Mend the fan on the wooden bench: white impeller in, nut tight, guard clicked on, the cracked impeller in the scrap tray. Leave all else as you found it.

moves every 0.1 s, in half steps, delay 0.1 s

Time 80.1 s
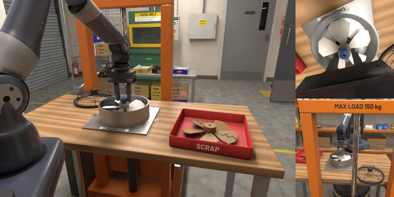C519 R471569454500600500401500510041e438453401

R500498498500394498500
R500500498498394499500
R500500500498394499500
R500500500500396500500
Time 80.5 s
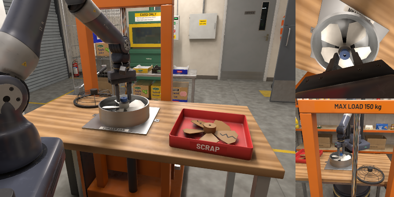C519 R471569454500600500423500436041e438453401

R500500498500402500500
R500498498500436500500
hold
hold
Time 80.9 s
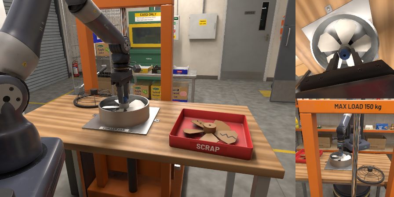C519 R471569454500600500469500405041e438453401

R500500500500500500500
hold
R500500498500500500460
hold
hold
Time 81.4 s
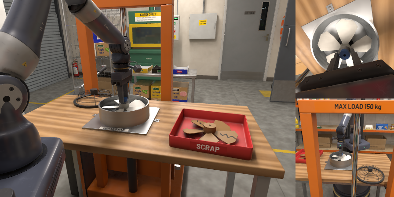C519 R471569454500600500469500405031e438453401

hold
R500498498500508500500
R500498498500544500500
R500498500500582500500
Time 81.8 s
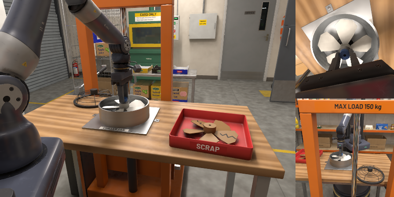C519 R471569454500600500449500414030e438453401

R500498500500602500500
R500498500502606500500
R500498500502606500500
R500498500502604500500
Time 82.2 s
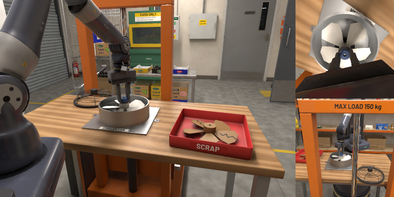C519 R471569454500600499403500474030e438453401

R500498500502606500500
R500498500502606500500
R500498500502604500500
R500498500502606500500
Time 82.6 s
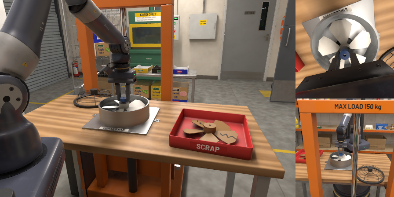C519 R471569454500600499409500542030e438453401

R500498500502606500500
R500498500504606499500
R500498500504606499500
R500498500502604500500
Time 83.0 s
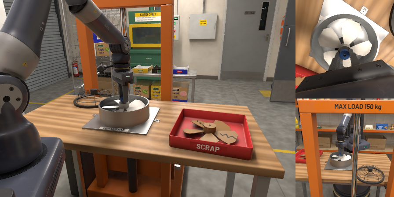C519 R471569454500600499475501597030e438453401

R500498500502606500500
R500498500502604500500
R500498500502604500500
R500498500502606500500
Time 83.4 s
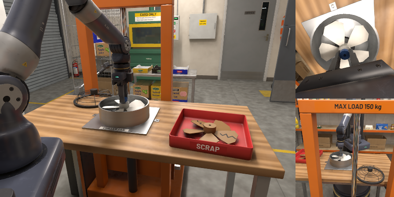C519 R471569454499600499542501591030e438453401

R500498500502606500500
R500498500501608498500
R500498500501608498500
R500498500501606498500
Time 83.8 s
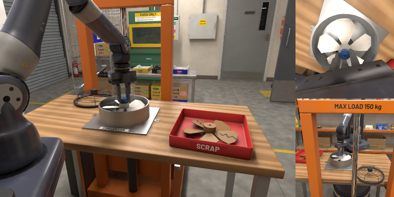C519 R471569454499600499597501524030e438453401

R500498498501604498500
R500498498501596498500
R500498498501562498500
R500498498501524498500
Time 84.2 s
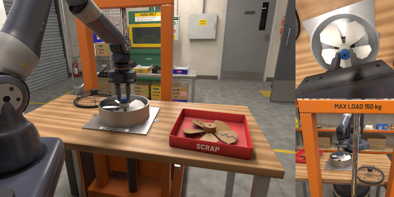C519 R471569454499600500596501470030e438453401

hold
hold
R500498498501500498511
hold
hold
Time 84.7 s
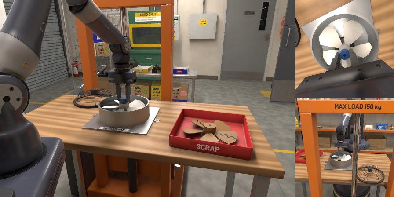C519 R471569454499600500595501468037e438453401

R500500500
R500500500500476500500
R500500500500434500500
R500498498500406498500
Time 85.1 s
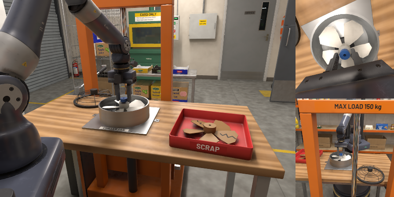C519 R471569454500600500598500482041e438453401

R500498498500398498500
R500498498500396500500
R500500500498394500500
R500500500498396499500
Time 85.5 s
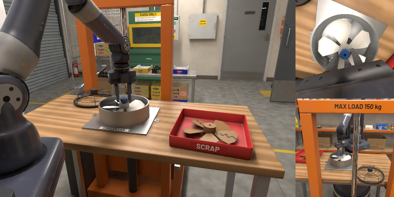C519 R471569454500600500578500562041e438453401

R500500500500392500500
R500498498500394500500
R500498498500394500500
R498500499500394500500
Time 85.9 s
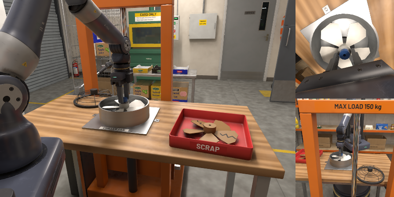C519 R471569454500600500510500599041e438453401

R500500498500396498500
R500500500500398498500
R500498500498394500500
R500498498498394500500
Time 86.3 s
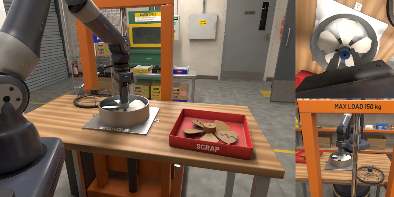C519 R471569454500600500438500578041e438453401

R500500498500394500500
R500500498500394498500
R500500500500394498500
R500498500500394500500
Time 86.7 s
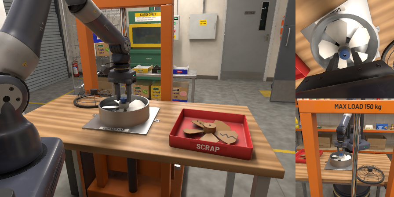C519 R471569454500600500402500521041e438453401

R500498498498394500500
R500498498498394499500
R500500500500396498500
R500500500500396500500
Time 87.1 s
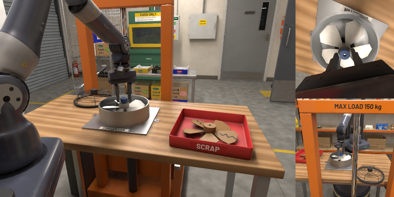C519 R471569454500600500416500445041e438453401

R500500498500394500500
R500498498500418500500
R500498498500460500500
hold
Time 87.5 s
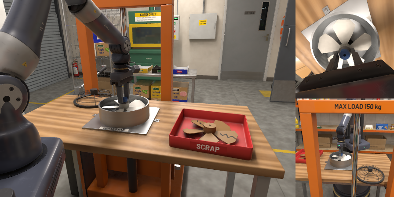C519 R471569454500600500467500406041e438453401

hold
R500500500500502500460
hold
R500498498500500500500
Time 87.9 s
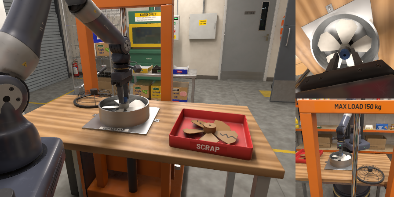C519 R471569454500600500468500405036e438453401

R500498498
R500498500500506500500
R500498500500544500500
R498498500502584500500
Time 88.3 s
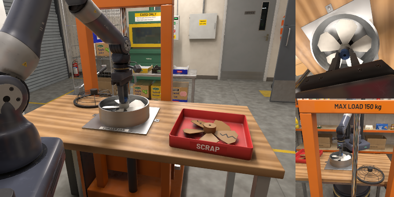C519 R471569454500600500463500407030e438453401

R498498500502600500500
R498498500502602500500
R500498500502604500500
R500498500502606500500
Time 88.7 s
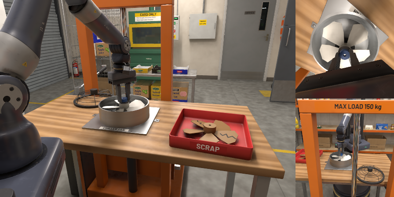C519 R471569454500600500410500456030e438453401

R500498500502608500500
R500498500502604500500
R500498500502606500500
R500498500502606500500
